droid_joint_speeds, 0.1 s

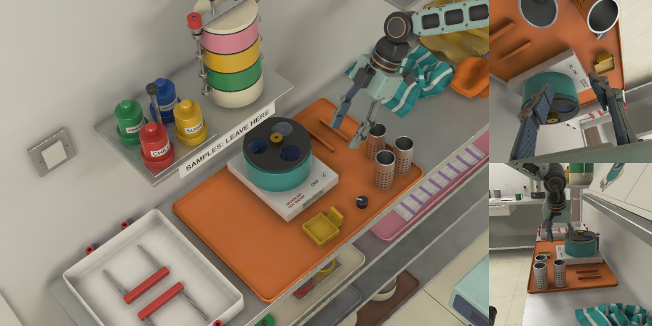R joints 58 56 60 99 -20 50 -76, 540 -15 167, 8 51 -86, -98 22 4, 66. Torso joints 421. Base. Camera -203 831 1474, 50 -37 -78, -66 -75 -7

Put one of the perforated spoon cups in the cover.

[0.41, 0.44, 0.15, -0.23, -0.11, 0.75, -1.12, 0.52, 0.000, 0.000, 0.000, 0.00]
